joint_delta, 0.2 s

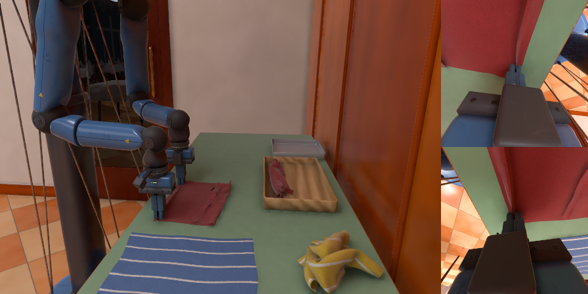R joints 6 -24 112 0 -88 -96, 281 -236 13, 0 0 -100, 100 0 0, 6. L joints -45 -10 101 0 -90 -46, 285 11 13, 0 0 -100, -100 1 0, 2. Torso joints 728. Base. Camera 568 -1043 468, -12 95 -29, 99 13 -1

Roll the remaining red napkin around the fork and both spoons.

R500501496500502500498 L501500497500501499502 B500500500
